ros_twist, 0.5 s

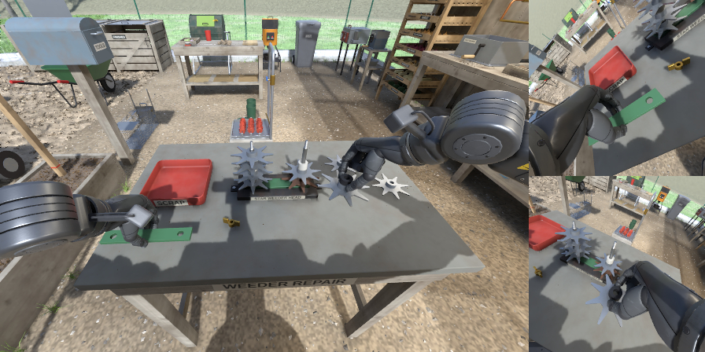R 468 -201 152, -3 34 -94, 100 9 0, 12, tips 15 28 124, 16 66 125, 7 45 63, -11 43 56, -22 42 51. L 412 239 63, 0 0 -100, -100 0 0, 25, tips 15 -26 125, 23 -66 126, 6 -66 125, -10 -43 56, -22 -42 51. Base. Head -3 34. Camera 149 -4 455, 75 -4 -66, -5 -100 1

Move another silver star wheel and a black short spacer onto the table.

right_twist: {linear: {x: -0.022, y: -0.010, z: -0.188}, angular: {x: 0.00, y: 0.00, z: 0.00}}
right_gripper: {position: 0.000}
right_thumb: {thumb_x: 0.000, thumb_y: 0.000, thumb_z: 0.000}
right_index: {index_x: 0.000, index_y: 0.000, index_z: 0.000}
right_middle: {middle_x: 0.000, middle_y: 0.000, middle_z: 0.000}
right_ring: {ring_x: 0.000, ring_y: 0.000, ring_z: 0.000}
right_little: {little_x: 0.000, little_y: 0.000, little_z: 0.000}
left_twist: {linear: {x: 0.000, y: 0.000, z: 0.000}, angular: {x: 0.00, y: 0.00, z: 0.00}}
left_gripper: {position: 0.010}
left_thumb: {thumb_x: 0.000, thumb_y: 0.000, thumb_z: 0.000}
left_index: {index_x: 0.000, index_y: 0.000, index_z: 0.000}
left_middle: {middle_x: 0.000, middle_y: 0.000, middle_z: 0.000}
left_ring: {ring_x: 0.000, ring_y: 0.000, ring_z: 0.000}
left_little: {little_x: 0.000, little_y: 0.000, little_z: 0.000}
cmd_vel: {linear: {x: 0.000, y: 0.000}, angular: {z: 0.000}}
head: {pan: 0.00, tilt: 0.00}
